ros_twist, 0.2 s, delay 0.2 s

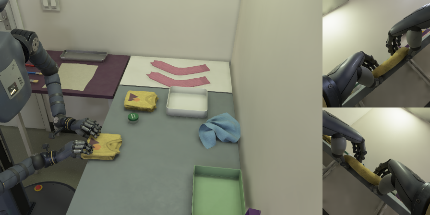R 367 11 14, 84 25 -49, 43 25 87, 34, tips 15 22 124, 21 70 125, 4 72 125, -13 71 121, -28 70 109. L 368 109 15, 83 -27 -48, -42 25 -87, 33, tips 15 -22 124, 21 -70 125, 4 -69 125, -13 -69 122, -28 -74 109. Base. Camera 804 -962 1042, -8 79 -60, 99 11 1

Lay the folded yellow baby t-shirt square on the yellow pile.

right_twist: {linear: {x: -0.007, y: -0.002, z: 0.002}, angular: {x: 0.00, y: 0.00, z: 0.00}}
right_gripper: {position: 0.021}
right_thumb: {thumb_x: 0.000, thumb_y: 0.016, thumb_z: 0.000}
right_index: {index_x: 0.000, index_y: -0.013, index_z: 0.000}
right_middle: {middle_x: 0.000, middle_y: -0.012, middle_z: 0.000}
right_ring: {ring_x: 0.000, ring_y: -0.013, ring_z: 0.000}
right_little: {little_x: 0.000, little_y: -0.015, little_z: 0.000}
left_twist: {linear: {x: -0.003, y: 0.002, z: -0.001}, angular: {x: 0.00, y: 0.00, z: 0.00}}
left_gripper: {position: 0.019}
left_thumb: {thumb_x: 0.000, thumb_y: -0.014, thumb_z: 0.000}
left_index: {index_x: 0.000, index_y: 0.013, index_z: 0.000}
left_middle: {middle_x: 0.000, middle_y: 0.016, middle_z: 0.000}
left_ring: {ring_x: 0.000, ring_y: 0.016, ring_z: 0.000}
left_little: {little_x: 0.000, little_y: 0.016, little_z: 0.000}
cmd_vel: {linear: {x: 0.000, y: 0.000}, angular: {z: 0.00}}
